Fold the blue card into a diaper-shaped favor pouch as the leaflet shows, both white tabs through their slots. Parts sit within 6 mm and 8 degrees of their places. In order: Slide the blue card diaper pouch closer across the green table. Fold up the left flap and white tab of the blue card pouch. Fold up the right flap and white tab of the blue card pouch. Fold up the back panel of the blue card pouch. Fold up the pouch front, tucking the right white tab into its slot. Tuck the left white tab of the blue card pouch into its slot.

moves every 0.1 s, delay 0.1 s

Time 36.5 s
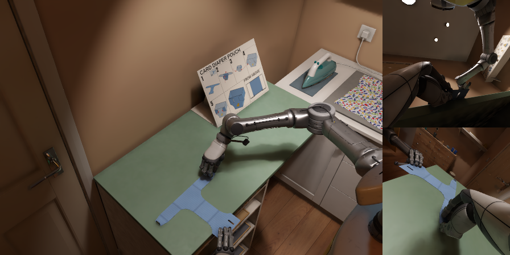C546 R522796469493600493431490428014t516536633i524566635m506567635r489564631e625730484 L533800401506496600495600504000t517457634i525445636m507444635r489446632e571807283

R498502495498499502500t500498501i501501501r500503500 Lt499480492
R498501496498499502500t499497501 Lt499480492r500506497
R500500498498500502500 Lt499480492
R501499500t500498501 Lt499480492
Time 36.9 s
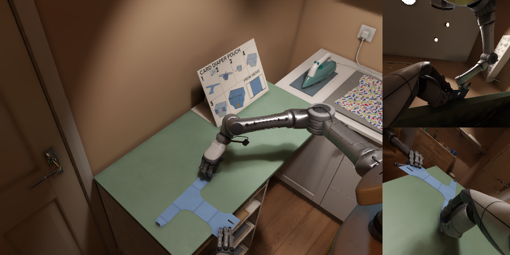C546 R521796468492599492432489428014t516536634i525566635m506567635r489565631e625731484 L533800402506496600495600504000t517457634i525445636m507444635r489446631e571807283

R502497501 Lt499480492
R504496502499500501500 Lt499480492
R505496503 Lt499480492
R505496503t500501499 Lt499480492
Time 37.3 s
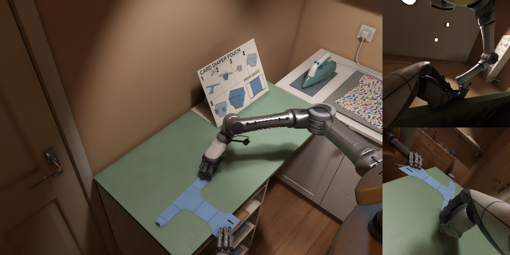C546 R522795469491599490432487428017t516533635i525566636m506567635r489567631e626731484 L533800402506496600495600504000t517457634i525444636m507444635r490446631e571807283

R505496504 Lt499480492
R505496504501500499500 Lt499480492m499502500
R505493504503500497500t500499500i500502500m500502500r500502500e498488502 Lt499480492
R504482503507500494500t499496500i500504500m500504500r500504500 Lt499480492
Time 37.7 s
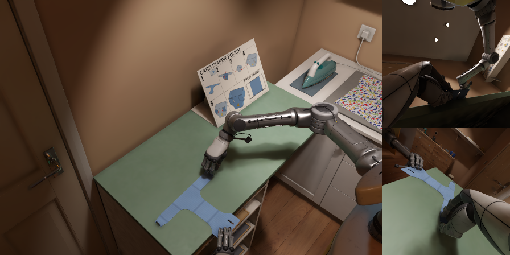C546 R524794471491599491432487428016t516534634i525566636m506567635r489567631e628730485 L533800402506496600495600504000t517457634i525444636m507444635r490446631e571807283

R503472503509500492500r500504500 Lt499480492m500502499
R502479501506500494500 Lt499480492
R501492500 Lt499480492
Lt499480492
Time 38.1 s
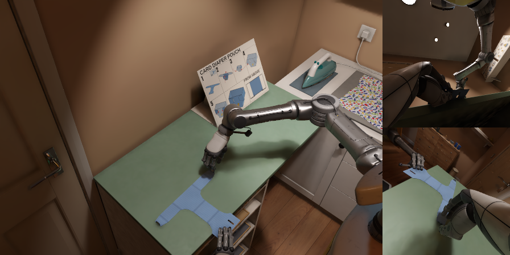C546 R525786472499600500431500427024t515530634i525570636m506570635r489571631e626721486 L533800401506496600495600504000t517457634i525444636m506444635r490446631e571807283

Lt499480492
R499500498t500499500i500502500m500502500r500501500 Lt499481492
R493506496500498500500t499496500i500504500m500504500r500504500 Lt499481492
R488514495500496500500 Lt499480492
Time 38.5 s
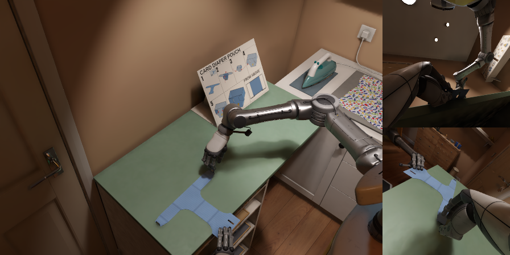C546 R525786472500600500431500427024t515530634i525571636m506571635r489571631e626721486 L533800402506496600495600504000t517457634i525444636m506444635r490446631e571807283

R489519495500496500500 Lt499480492
R494518495 Lt499481492r499507496
R499514497502500499500 Lt499481492
R500509498503500498500 Lt499481492i497512495
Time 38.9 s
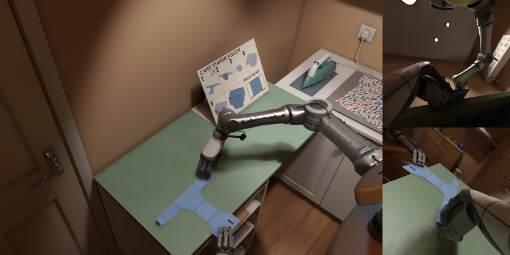C546 R521793471500600500435500424031t515527634i525574636m506574635r489575631e620726483 L533800402506496600495600504000t517457634i525444636m506444635r489446631e571807283

R500505499503500498500 Lt499481492r501506497
R500504499t500501500 Lt499481492
R500502499 Lt498481493
R500502499501500499500t500503500i500498500m500499500r500498500 Lt498481493
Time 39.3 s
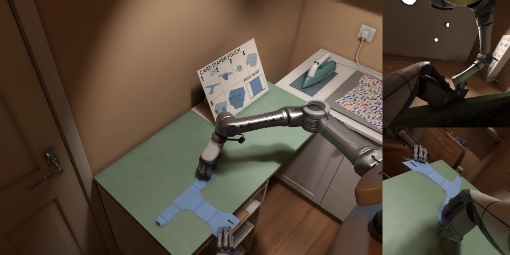C546 R521796470503600503435504424031t515527634i525574635m506574635r489575631e618726483 L533800402506496600495600504000t517457634i524444636m506444635r489446631e571807283

R500502498t500502500i500499500m500501500r500497500 Lt498481493
R499502497t500506499i499497500m500499500r500494500 Lt498481492
R498502496t501509498i499495499m500497500r500495500 Lt498481492
R497502495t501512497i499494499m500496499e495498498 Lt498481492
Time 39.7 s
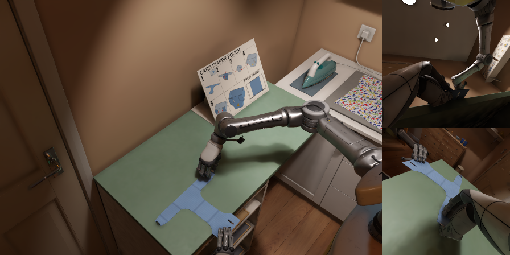C546 R520796470503600503435505424027t515530634i525571635m506574635r489572631e618726483 L533800402506496600495600504000t517457634i524444636m506444635r489446631e571807283

R497502495t500509498 Lt498481493
Rt500507499i500497500m500498500r500498500 Lt498481493
R499501497t499499501i500501501m500500501r500497500 Lt498481493
R499501497t499499501i500501501m500499501r500497500 Lt498481492
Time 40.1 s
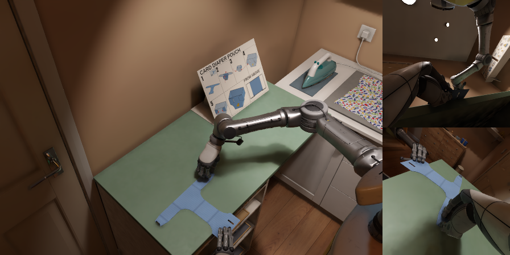C546 R519796468503600503435505424010t517540632i524564634m506569634r489568631e616726482 L533800402506496600495600504000t517457634i524444636m506444635r489446631e571807283

R499501497t499501500i500500501m500499501r500497500 Lt498481492
Rt500503499i500499500m500499500r500497500 Lt498481492
R500502499498500503500t500506498i500499500m500498500 Lt497481492
R501502500494500505500t500507498i500498499m500498500r500503500 Lt497481493
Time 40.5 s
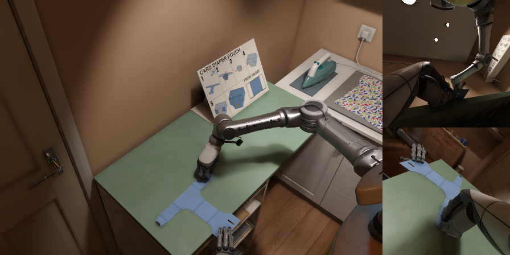C546 R519796468503600504435505424009t517539633i524562634m506567634r489565631e616726482 L533800402506496600495600504000t517457634i524444636m506444635r489446631e571807283

R502501500491500507500t500504499i500499500 Lt497481493
R501500499490500509500t498492503i501505502m500501502 Lt497481492
R500500498493501507500t498490503i501506502m500502501 Lt497481492
R500501499496501504500t498489503 Lt497481492
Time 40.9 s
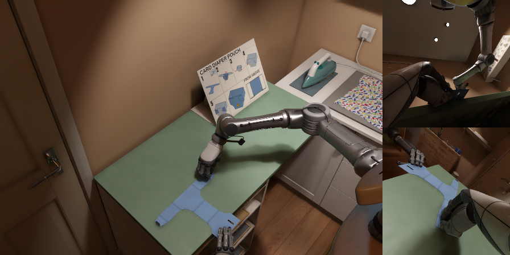C546 R518796468494600493435491425006t517541632i524562634m506565635r489567631e620730483 L533800401506496600495600504000t517457634i524444636m506444635r489446631e571807283

R501500500498500501500t498490502 Lt497481492r500505497
R502498502t498490502 Lt497481492
R503497503t498491502 Lt497481493
R504497503t499495501 Lt497481493
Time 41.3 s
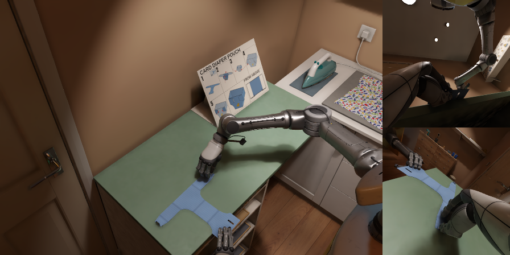C546 R518795467491599490435486425017t516533635i525566635m506567635r489567631e621732483 L533800402506496600495600504000t517457634i524444636m506444635r489445631e571807283

R505496504t501503499 Lt497481493
R506496504t501505499 Lt497481492
R505495504501500499500t501505499 Lt496481492
R505492504503500497500t500501499i500502500m500502500r500502500 Lt496481492r500505498
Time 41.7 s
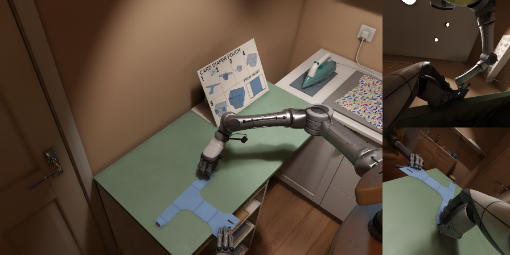C546 R520794470491599490435486425018t515532635i525566635m506567635r489567631e623731483 L533800402506496600495600504000t517457634i524444636m506444635r489445631e571807283

R504481503507500494500t500497499i500504500m500504500r500504500 Lt496481493
R503474502509500493500e492470503 Lt496481493
R502479501507500495500t500498500 Lt496481493
Lt496481492
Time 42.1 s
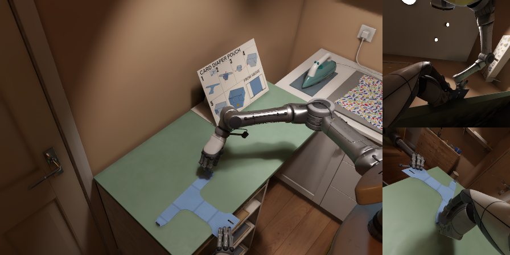C546 R522789471496600496434495425021t515532634i525569635m506570635r489570631e622723485 L533800402506496600495600504000t517457634i524444636m506444635r489445631e571807283

Lt496481492
Lt496481492
R499498499500501500500t500498500i500502500m500502500r500502500 Lt496481492
R494492496501507498500t499495500i500506500m500506500r500506500 L501500499502500503500t496481492m500503499
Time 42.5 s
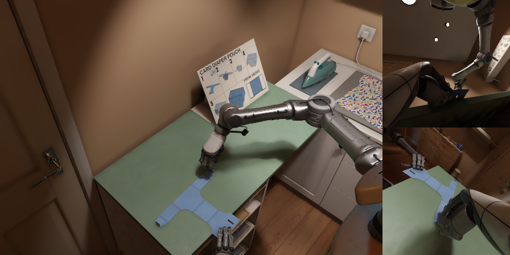C546 R522786472500600500434500425024t515531634i525570635m506571635r489571631e622721485 L533800402506496600495600504000t517457634i524444636m506444635r489445631e571807283

R487487493502513497500t499491500i500509500m500509500r500509500 L501501499505500505500t496481492
R480484487503516496500t498490500i500510500m500510500r500510500 Lt496481493
R475484481503516496500t498489500i500510500m500510500r500510500 L500500500502500501500t496481492
R473485476504516496500i500507500r500507500 L500500499501500502500t496481492
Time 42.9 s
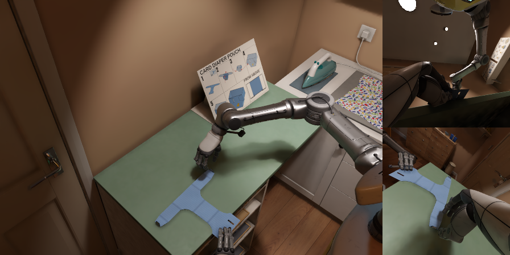C546 R517782470504600502423505436041t514522634i525580635m506580635r489580632e619717484 L533801401506492600491599508000t517457634i524444636m506444635r489446631e571808285

R473488474504517496500 L500501499503500503500t495481492
R474491473504517497500e472486488 L500503500506500506500t495481492e498500506
R475494472504516497500e470487486 L500504500509500509500t495481492
R476498470503516497500 L499505501511500512500t495481492
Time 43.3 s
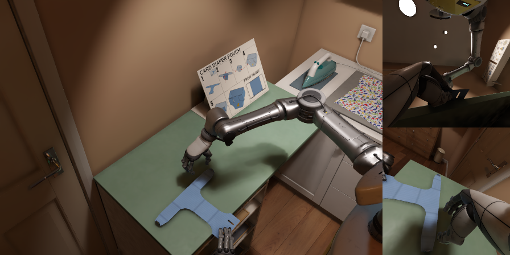C546 R506777460512599505411513457055t513515634i525586635m506586635r489587632e608710480 L533801401506488599486598513000t517457634i524444636m506444635r489446631e570808288

R478503470503517496500 L499506501512500513500t495481492
R482510471504517496500 L499506502512501512500t495481493
R488517474503516498500t500499500i500501500m500501500r500501500 L499505502510501510500t495481492
R499519480500512505500i500502500m500502500r500502500 L500502501506500506500t495481492
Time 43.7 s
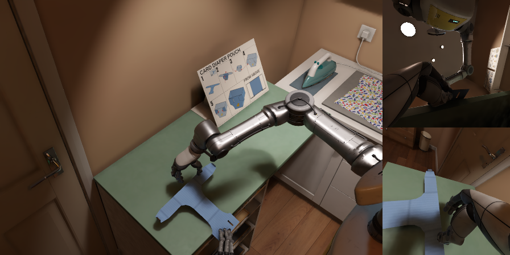C546 R497778448520598506404520480055t513515634i525586635m506586635r489587632e595708473 L533803402510473596470591529000t517457634i524444636m506444635r489446631e565809297

R509518488497508513500i500501500m500501500r500501500 L501500501501500502500t495481492i499511495
R513515494496504515500t500498500i500502500m500502500r500502500 L502496500494500495500t495481492
R512515496496501512500 L503493499489500489500t495481492e511498479
R509510496497499510500t500498500 L503492498487500486500t495482492m500503498
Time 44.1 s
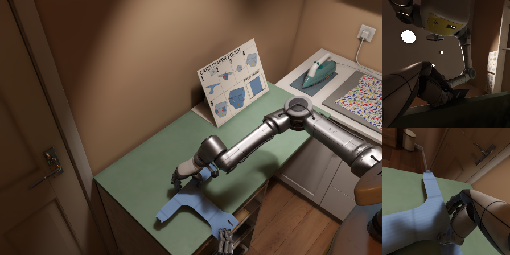C546 R497785442510599503401510493058t513514634i525589635m506588635r489588632e600717476 L533804402511469594466588533000t517457634i525444636m506444635r489446631e564810299

R507505497498499509500 L501492498487500486500t495482492r499503498
R505502498498499507500 L501491498486500486500t495482493
R504501499499500505500m500501500r500501500e508507503 L501490499486500485500t495482493m500502499
R503500499e505502502 L500488499487500485500t495481493r500502499
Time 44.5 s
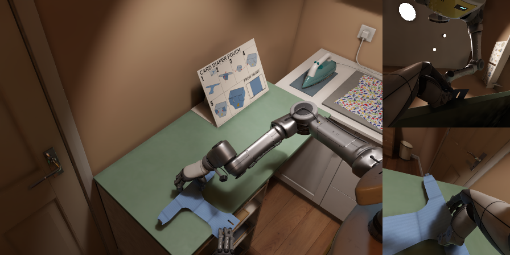C546 R499789441495600499400495493062t512512634i525591635m506589635r489590631e607725478 L533801402507489599486598512000t517457634i526444636m507444635r488446630e570808288

R503499499500499501500t500499500i501499500m500501500r500501500 L499485499488499485500t495481493
R502498499500498501500m500501500r500501500 L499484500488499485500t495481493
R503498499501498501500t500498500i501500500m500502500r500502500 L499484501488500485500t495481493e495493478
R503497500502498499500i500501500 L498485502488500486500t495481493e485492478
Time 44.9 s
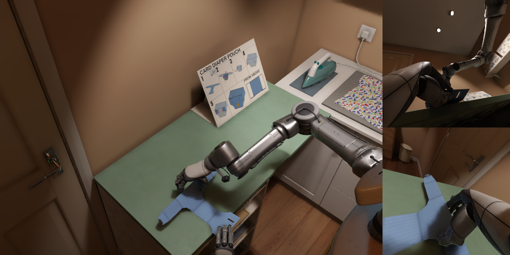C546 R500788440492600498401492492063t512511634i525591635m506590635r489591631e609725479 L533796402506507600509599493000t517457634i526444636m507444635r488446630e571806277

R503495500503498496500 L496485503487499486500t495481493e471490476
R503493499505497493500t500497500i500502500m500503500r500503500 L495485504487499485500t495481492e457487476
R503491499506496490500t500498500m500502500r500502500 L495485504488500485500t495481492e441481478
R503490502508493488500t499496500i500504500m500504500r500504500 L494486504488500485500t495481492e424473483
